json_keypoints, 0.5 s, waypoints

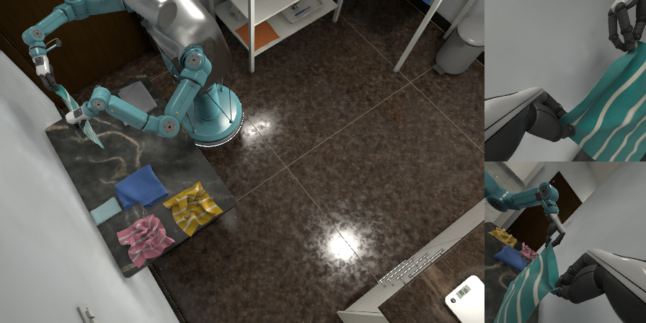R 656 -65 1077, 17 43 -89, 33 83 46, 0, tips 13 41 124, 22 48 125, 4 48 126. L 657 166 1066, 24 -10 -97, -94 24 -26, 0, tips 14 -39 125, 20 -50 125, 4 -49 126. Base. Camera 483 1157 2409, -20 -31 -93, -81 59 -3
{"right": {"points": [636.1, -115.9, 1183.8, 653.2, -73.1, 1072.6, 659.8, -56.6, 1081.7], "thumb": [13.3, 40.8, 124.3], "index": [22.1, 48.3, 125.0], "middle": [3.7, 47.8, 125.8]}, "left": {"points": [628.4, 179.0, 1182.0, 647.9, 168.9, 1063.6, 666.6, 164.1, 1068.8], "thumb": [14.1, -38.8, 125.2], "index": [20.4, -50.1, 125.4], "middle": [4.3, -48.6, 126.0]}, "base": [0.0, 0.0, 0.000]}

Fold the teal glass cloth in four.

{"right": {"points": [636.9, -118.2, 1179.3, 654.3, -75.8, 1067.9, 661.2, -59.2, 1077.2], "thumb": [15.8, 53.6, 120.1], "index": [19.9, 39.1, 120.9], "middle": [4.4, 42.5, 123.0]}, "left": {"points": [628.3, 172.2, 1188.1, 648.9, 166.7, 1069.6, 667.5, 161.6, 1074.7], "thumb": [15.9, -53.6, 120.8], "index": [19.8, -41.2, 121.8], "middle": [4.7, -43.2, 123.4]}}
